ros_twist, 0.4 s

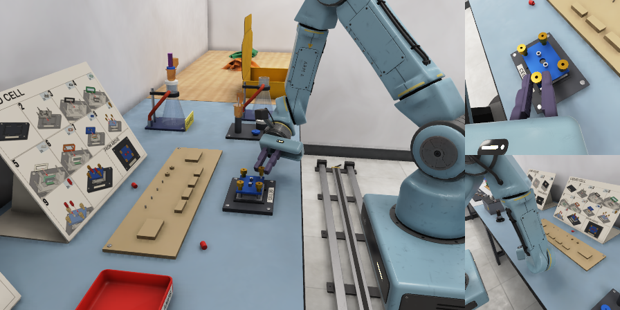R 433 -80 61, 34 80 -49, 93 -38 2, 15. Base. Camera 382 765 459, 13 -91 -40, -99 -14 1

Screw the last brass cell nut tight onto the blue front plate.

twist: {linear: {x: 0.000, y: 0.001, z: -0.010}, angular: {x: 0.00, y: 0.00, z: 0.00}}
gripper: {position: 0.005}
cmd_vel: {linear: {x: 0.000, y: 0.000}, angular: {z: 0.000}}
